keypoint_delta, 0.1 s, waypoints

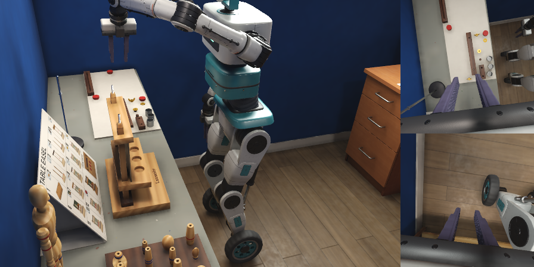R 75 1261 1921, 0 100 0, 30 0 -95, 36. L -314 596 1485, -11 97 19, 95 5 31, 43. Base. Camera 1728, 1 54 84, 100 -3 0

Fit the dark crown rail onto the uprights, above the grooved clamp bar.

R500499500 L494592536498496512498498511 B500500500
